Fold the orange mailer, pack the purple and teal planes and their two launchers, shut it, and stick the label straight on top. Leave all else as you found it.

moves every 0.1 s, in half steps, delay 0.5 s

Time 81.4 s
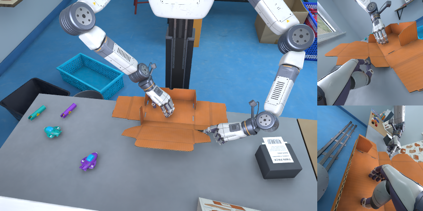C547 R501708438500600499589499455065t515506624i521586625m504586625r487587621l472589609e428595442 L557708395471595511596529502000t533422595i529391622m505460564r490462558l478462555e625620442

L484488505506542506500i501496498
Ri500500499 L485488511504536500500i502495498
Rt500503500 L489488517502524494500
R496516502 L494490521499512490500
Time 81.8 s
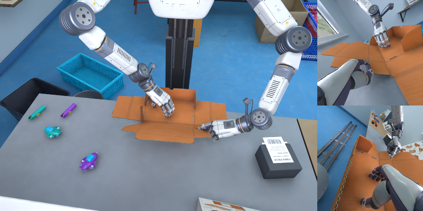C547 R501708438500600499589499455065t515505624i521585625m504585625r487587621l472589609e428595442 L552707398466594511594534500000t533422595i528393622m505460564r490462558l478462555e625623445

L505498508497504484500i503494498
Ri501501501 L519506487492502479500i503494498
L534512471488500475500i503495498
L548516470484498473500i502498499
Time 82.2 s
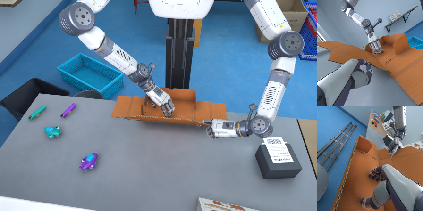C547 R501708438501600499589499455066t515505624i521585626m504586625r487587621l472589609e427596442 L551704400466592521590539478000t533422595i528394622m505460564r490462558l478462555e617625440

L548514478486500475500i500501500
L541512485491500481500i499504501e516478495
L525508492495500488500i499503501e508484493
L512506495498500494500i499502501
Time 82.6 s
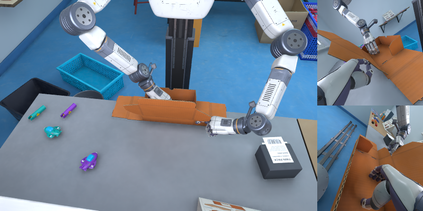C547 R501708438500600499589500455066t515505624i520585625m504587624r487587621l472589609e428595442 L552703401474594521591531473000t533422595i529388621m505460564r490462558l478462555e618622439

Rt500502501 L502502498
hold
hold
L505490512
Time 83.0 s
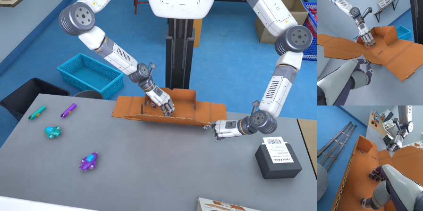C547 R501708438501600499589499455066t515505624i521586625m504587625r487587621l472589609e427596442 L561706396490599512595513472000t533422595i530388620m505460564r490462558l478462555e621618438

Rt500505500i500499500m500499500 L508480525498496500500
Rt500507500i500498500 L511470545496488500500
Rt500508500m500498500 L509468560492478501500
Rt500507500 L497466566490470501500
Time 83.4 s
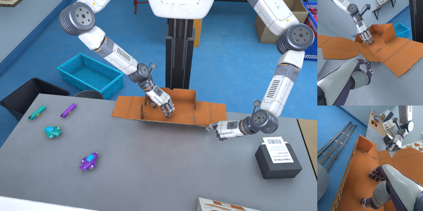C547 R501708438500600499589499455066t515505624i521586625m504587625r487587621l472589609e428595442 L563707396492599511595510472000t533422595i529390621m505460564r490462558l478462555e622617438

Rt500506500i500499500m500499500 L485468565490468499500
Rt500505500 L474472558492466497500e546458531
Rt501504500 L472480550494466494500e529452510
Ri501500500 L471482544493464492500
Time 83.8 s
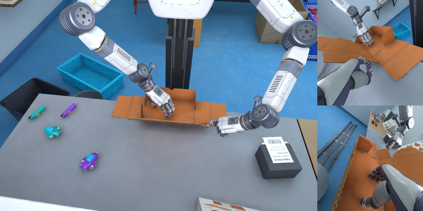C547 R501708438500600500589500455066t515506624i521586625m504587625r487587621l472589609e428595442 L564703400492599509596510474000t533422595i528390621m505460564r490462558l478462555e629614442

Rt501503500 L473486536495466492500i501498500
Rm500500501 L470488530498470494500e504496504
L472492524498474494500i501498499
Rt500502501 L474494522497472492500i501497499
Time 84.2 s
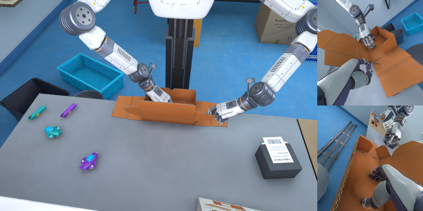C547 R501708438500600499589500455066t514506624i520586625m504586625r487587621l472589609e428595442 L562697412493600501600507495000t533422595i528391622m505460564r490462558l478462555e642606451

L475494518497472490500
L461494519497462482500i501498499e486572527
L442494523496448474500i501500499
Rt500504500 L427498522496434478500
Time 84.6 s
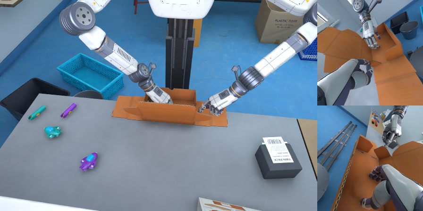C547 R501708438500600499589500455066t515505624i521586625m504586624r487587621l472589609e428595442 L557694420498600496599503516000t533422595i529391622m505460564r490462558l478462555e644600450

Rt500506500i500499501m500500501 L427506512499428490500
Rt500507500 L436518505500432500500i500498499
Rt500506500 L448524498498442504500
Rt500505500 L460524495496454504500
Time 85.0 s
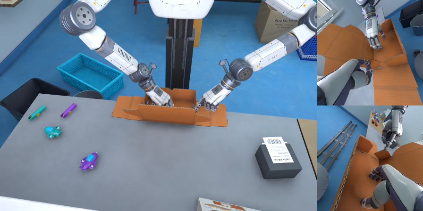C547 R501708438500600499589500455066t515505625i521585625m504586625r487587621l472589609e428595442 L552693424506600495594496535000t533422595i529389622m505460564r490462558l478462555e644609455

L469520490498466502500
L481514491498480500500
Rt501504500
Ri500499500 L500504496500498500500
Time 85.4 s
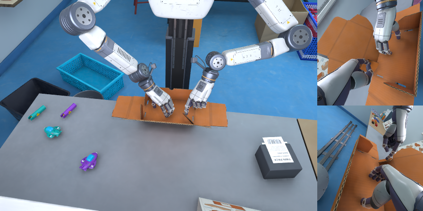C547 R501708438500600499589500455065t515506624i521586625m504586625r487587621l472589609e428595442 L540693428515599500569489571000t533422595i529390621m505460564r490462558l478462555e631628456

Li500500501
Rt500504500
Rt500503500i501500500 L500502498i499501501
Li499500500
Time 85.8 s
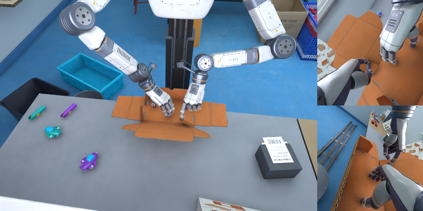C547 R501708438500600499589499455065t515506624i521586626m503586625r487587621l472589609e428595442 L533697427513599502550492586000t533422595i529389621m505460564r490462558l478462555e622638458

Li499499499
R490490501508502497500 L512494501502514498500i500499499
R482450499517504491500t500502500i500501500m500501500r500501500 L533482508504538496500i500500499
R466412497525508482500t500499500i500502500m500501500l500501500e436428527 L558472504502562496500i500501500e579416484
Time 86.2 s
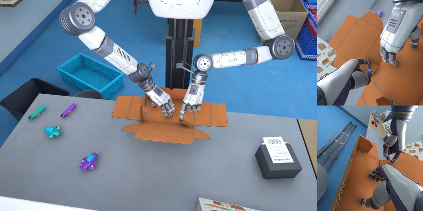C547 R501708438501600499589499455066t515505624i521585625m503586625r487587621l472589609e427595442 L533697427513599502549492587000t533422595i529389621m505460564r490462558l478462555e622638458

R450398498526514476500t500499500i500501500m500501500l501500500e406430553 L574472498500580496500e591390485
R436414501526520474500t500498500i500502500m500502500r500502500l500501500e388462585 L579482488500580504500
R430438501522522472500 L569498481503570516500
R426454498520524472500t500498500i500502500l500502499 L560506475504558524500
R415470496518528471500l500502499e394560661 L528498496500540520500e530440498
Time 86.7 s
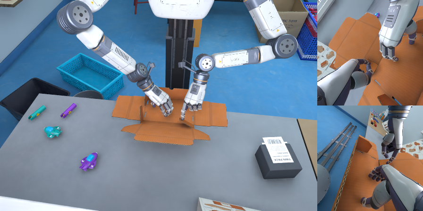C547 R500707439502600502589500454064t515507624i521586625m504586625r487587621l472589609e425593443 L534697427514599502553491584000t533422595i528389621m505460564r490462558l478462555e625635458

R403482495518534469500e411574677 L488482527495520510500e510482501
R389498496516538469500t500497500i500503500m500503500r500503500l499505498e439572667 L447486544490518503500e485520491
R389506490516540467500t500499500i500501500m500501500r500501500l499504499e468560633 L423502536488528499500
R408520481516534469500t500495500i500505500m500505500r500505500l499506498e491554587 L411524521488538497500
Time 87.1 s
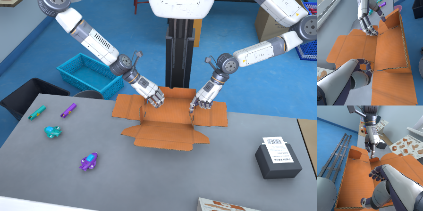C547 R490688439520596518582493444067t515506624i521588625m504588625r487589621l473589609e405584457 L549692426512599495589492544000t533422595i528390621m505460564r490462558l478462555e641615456

R436534473514528475500t500499500i500501500m500501500r500501500l499503499e505554546 L413536511490542497500
R460540469512522479500t500494500i500506500m500506500r500506500l499507497e513552517 L422552506492536499500
R472542472511518483500t500497500i500502500m500501500r500501500l500502499e516550505 L438566503494528500500
R474542474511516485500t500493500i500507500m500507500r500507500l500507497e520552500 L454570505498518500500
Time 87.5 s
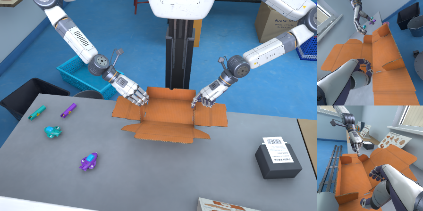C547 R473683438543588522567486427070t515504624i521590625m504589625r487590621l474588609e388595487 L549690428502600491597501525000t533422595i528390621m505460564r490462558l478462555e644609456

R474542474511516485500t500497500i500503500m501501500r500502500l500502499e522550500 L472558502500510500500
R474542472511516485500t501494500i500504500m501508500r500507500l500506497e526552498 L486544501
R474544472511516485500t501497500i500503500m500502500r500502500l500501500e528552496 L496532500
R474544474511516485500t500494499i500506499m500508500r501506500l500505497e532554496 L500520500
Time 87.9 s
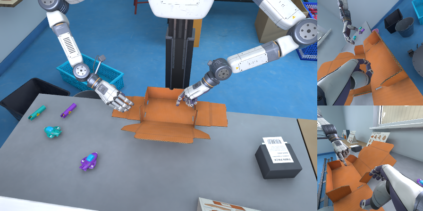C547 R459688434562576520548483414078t515501624i521593626m504593625r487594622l472594608e388605499 L532696431500599483600500500000t533422595i528390621m505460564r490462558l478462555e632617446

R474544474511516485500t500496499r500506500e534552493 Li501501501
R478534480509512487500r500505500e528540494 L502514500
hold
R496506496 Li502502501
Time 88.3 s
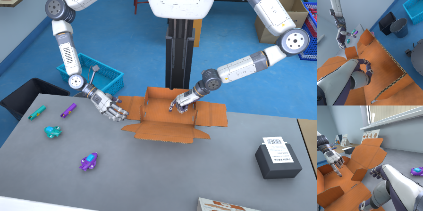C547 R454695428572568518537485408090t515494624i521599626m504598625r487599622l472599605e392615499 L525708431499598483600500491000t533422595i528390621m505460564r490462558l478462555e622622442

Rl500499501 Li502503501
hold
Rl499500500 Li503504501
Rl500501500 Le500526522
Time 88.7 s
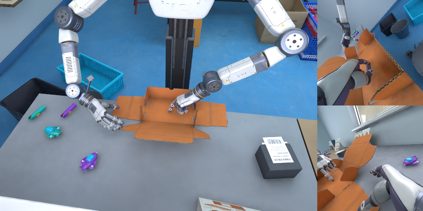C547 R450703424579559515526489404096t515488623i521604625m504606626r487607622l472604602e398625498 L525709432496598483600503491000t533422595i527389621m505460564r490462558l478462555e623623443

Le505542542
Li502504502e506552556
Le503554560
Li502505502e499556564
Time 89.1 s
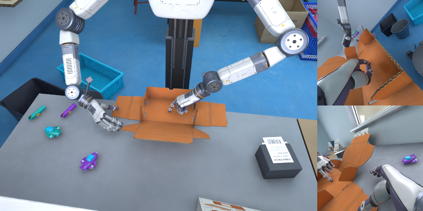C547 R450703423580558515526489404096t515488623i521604625m504606625r487607622l472604602e399626498 L525709432495598483600503491000t533422595i528388621m505460564r490462558l478462555e623623443

Le493556567
Le489556569
Le483556571
L504514502i502505502e478556574
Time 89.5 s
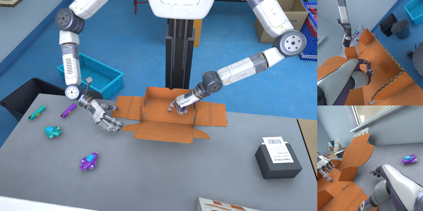C547 R450703423580558515526489404096t515488623i521604625m504606625r487607622l472604602e398625498 L525709431495598483600503491000t533422595i529389621m505460564r490462558l478462555e624628449

Le470556577
Le464554577
Le456552580
Le448550580
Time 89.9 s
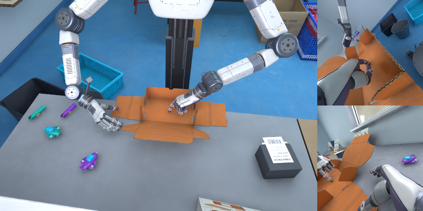C547 R450703423580558515526489404096t515488623i521604625m504606625r487607622l472604602e399625498 L525709431495598483600504491000t533422595i529389621m505460564r490462558l478462555e624637461

Le438548581
Le432544579
Le422538576
Li501504501e415532573
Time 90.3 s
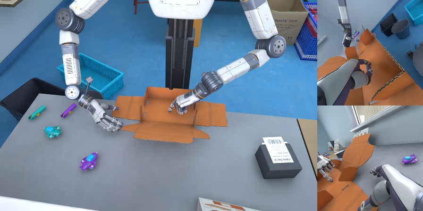C547 R450703423580558515526489404096t515488623i521604625m504606625r487607622l472604602e398625498 L525709431495598483600504491000t533422595i529390621m505460564r490462558l478462555e620647474

Le415526565
Li501505501
Le471508518
L504512502
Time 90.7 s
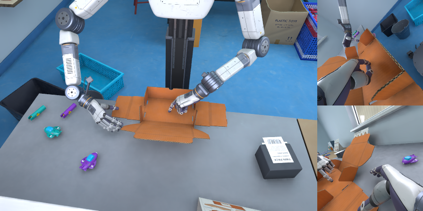C547 R450703423580558515526489404096t515488623i521604625m504606625r487607622l472604602e398625498 L525709431495598483600504492000t533422595i529390622m505460564r490462558l478462555e610656489

L504512502499502492500
Li501506502
R500500498t500503501i500499500m500497500r500497500l500498501
R506502498t500505502i500497501m500499500 Li502507503
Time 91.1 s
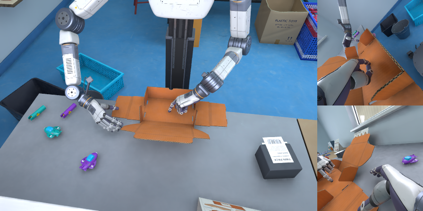C547 R450703423580558515526489404096t515488623i521604625m504606625r487607622l472604602e399625498 L525709431495598483600504492000t533422595i529390621m505460564r490462558l478462555e597660501

R512506497t500503501m500497500r500497500l500498501
R518508495t500506501i500499500m500497500r500497500l500498502e510514503
R518508495t500514503i500494501m500495500r500494500l500496503e510516505
R518508495t500503500i500499499m500495500l500499501e512516505
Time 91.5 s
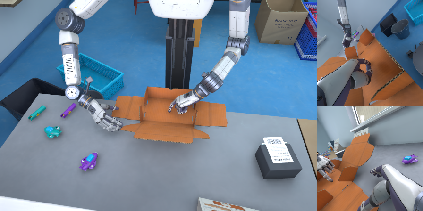C547 R450703423580558515526489404096t515488623i521604625m504606625r487607622l472604602e398625498 L525709431495598483600504491000t533422595i528389621m505460564r490462558l478462555e596661501

R518510497t500501499m500495500r500495500l500496502e510514503
R520508494500502500500m500495500r500497500e510514503
R522508494t500501499i500501498m500495500r500495500l500496502e510514503
R528508494t500503500i500498498m500496500l500496502e514516503
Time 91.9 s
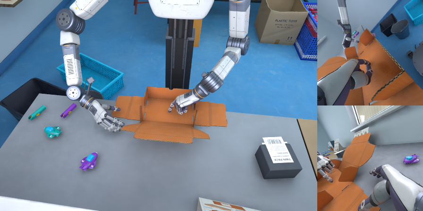C547 R451704423580558515526489404096t515492624i521601626m504604625r487603622l472602603e399627498 L525709431495598483600504491000t533422595i528390621m505460564r490462558l478462555e596661501

R536510495t500504500i500496498m500496500r500496500l499496502e518522505 Li502507502
R558508496t500508501i500503500e523528506
R574506496t500519500i500497501m500494500e527532508
R576506496t501526498i500491501m500492499l498498501e527532506
